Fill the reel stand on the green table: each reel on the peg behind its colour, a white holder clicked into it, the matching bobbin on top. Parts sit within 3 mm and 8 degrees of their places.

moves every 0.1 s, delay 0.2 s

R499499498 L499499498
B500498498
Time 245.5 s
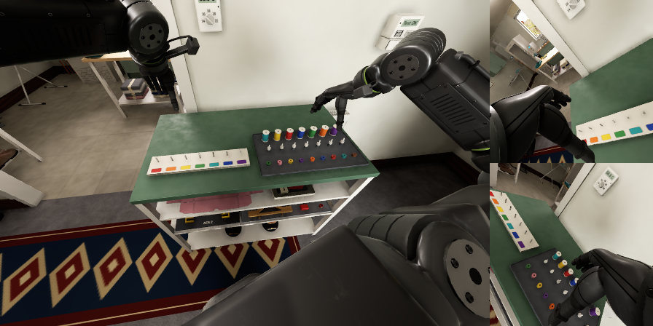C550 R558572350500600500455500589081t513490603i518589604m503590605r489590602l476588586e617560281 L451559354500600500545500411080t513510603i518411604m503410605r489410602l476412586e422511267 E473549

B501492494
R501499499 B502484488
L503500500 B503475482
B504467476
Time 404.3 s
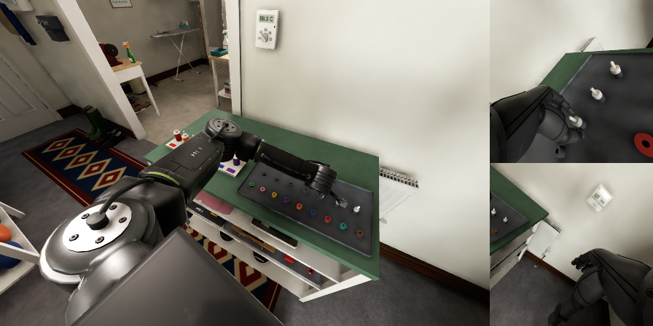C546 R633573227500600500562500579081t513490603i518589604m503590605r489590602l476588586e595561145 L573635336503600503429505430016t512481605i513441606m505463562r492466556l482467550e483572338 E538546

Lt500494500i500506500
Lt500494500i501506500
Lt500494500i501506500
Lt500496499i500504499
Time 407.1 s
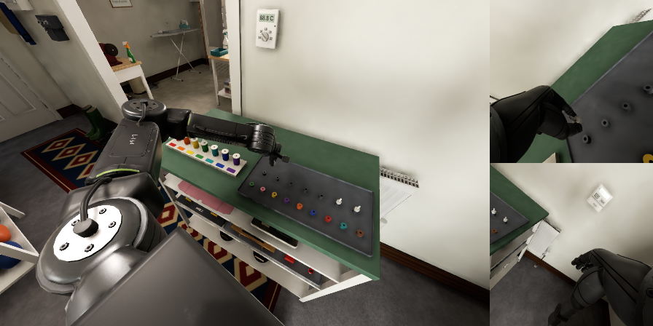C546 R633572227500600500562500579081t513490603i518589604m503590605r489590602l476588586e596561145 L525616362503600504450505414003t513472605i513450605m505463552r491464547l482465543e439559340 E538546

L441500531500492501500
L440500531500492500500
L440499531500493500500
L441499531500493500500
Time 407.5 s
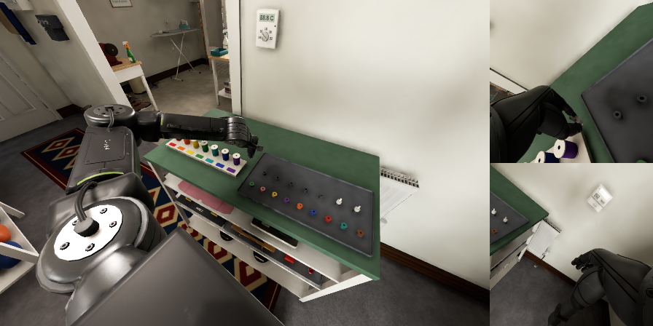C546 R633572227500600500562500579081t513490603i518589604m503590605r489590602l476588586e596561145 L505616373502600504458504409003t513472605i513450605m505463552r491464547l482465543e423559333 E538546

L441499531501492500500
L441500531501492501500
L444501529500492501500
L448501527500493500500
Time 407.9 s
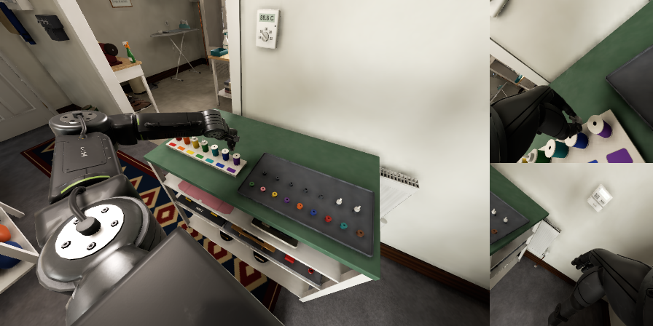C546 R633572227500600500562500579081t513490603i518589604m503590605r489590602l476588586e596561145 L485616384503600504466505406003t513472605i513450605m505463552r491464547l482465543e411559325 E538546

L458502521500494500500
L469504515
L483503508
hold
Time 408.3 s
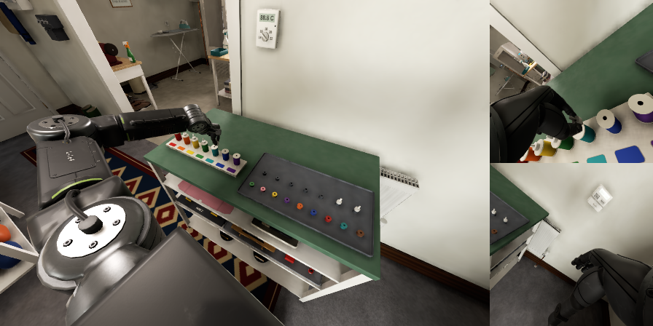C546 R633572227500600500562500579081t513490603i518589604m503590605r489590602l476588586e596561145 L468617393502600504474504404003t513472605i513450605m505463552r491464547l482465543e406559320 E538546

L498499500501499500500
L499499499
hold
hold
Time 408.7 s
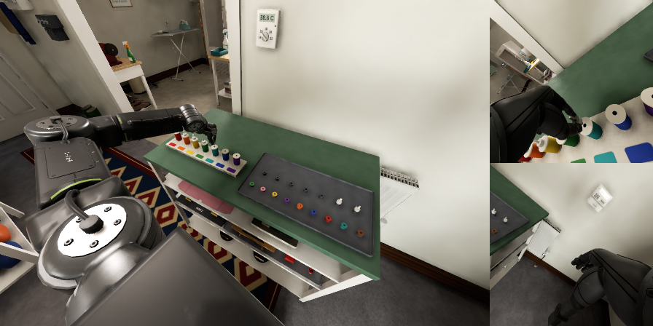C546 R633572227500600500562500579081t513490603i518589604m503590605r489590602l476588586e596561145 L465618395502600504475505403003t513472605i513450605m505463552r491464547l482465543e405559319 E538546

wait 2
L501499499
hold
L501499499
hold
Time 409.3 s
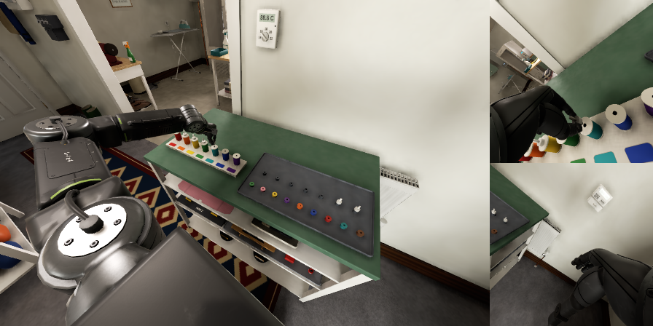C546 R633572227500600500562500579081t513490603i518589604m503590605r489590602l476588586e596561145 L465618395502600504475505403003t513472605i513450605m505463552r491464547l482465543e405559319 E538546

L500500499
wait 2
L499502499
L498504498
L498506498
L499506498
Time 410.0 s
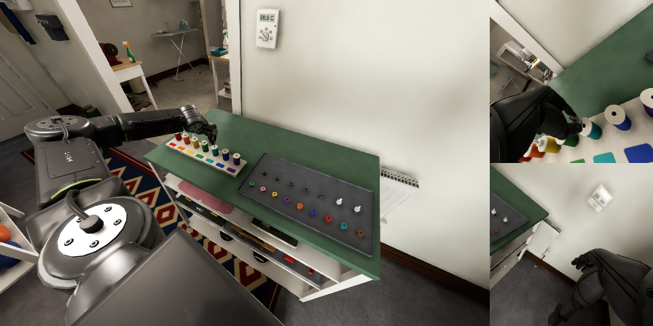C546 R633572227500600500562500579081t513490603i518589604m503590605r489590602l476588586e596561145 L465618395502600505475505403003t513472605i513450605m505463552r491464547l482465543e405559319 E538546

L500506499
L500505499
L500504499
L499504499
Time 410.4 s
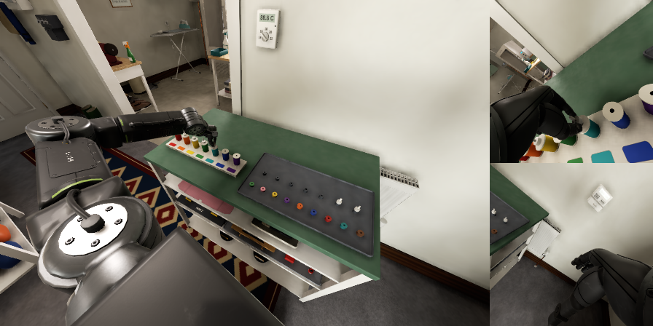C546 R633572227500600500562500579081t513490603i518589604m503590605r489590602l476588586e596561145 L465620395502600505475505403003t513472605i513450605m505463552r491464547l482465543e405559319 E538546

hold
hold
hold
hold
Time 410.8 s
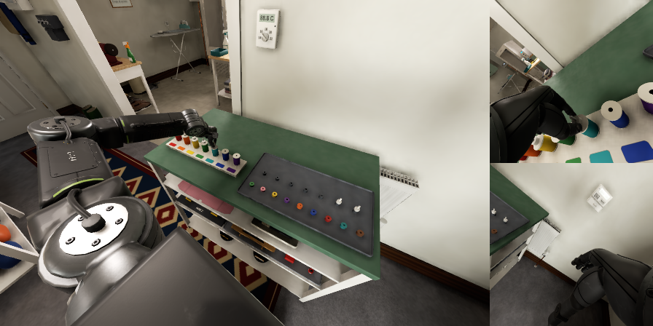C546 R633572227500600500562500579081t513490603i518589604m503590605r489590602l476588586e596561145 L465622395502600505475505403003t513472605i513449605m505463552r491464547l482465543e405559320 E538546

L499503500t502481492i503518493
L499506501t503478491i504520492
L498507501
L498508500i504521491
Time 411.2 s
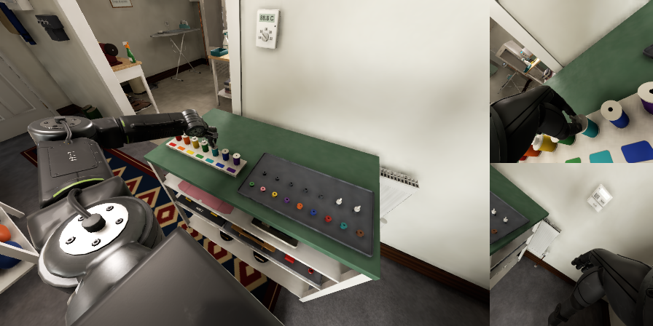C546 R633572227500600500562500579081t513490603i518589604m503590605r489590602l476588586e596561145 L465622395502600505475505403003t513472605i513450605m505463552r491464547l482465543e405559320 E538546

L498508500
L499508500
hold
hold
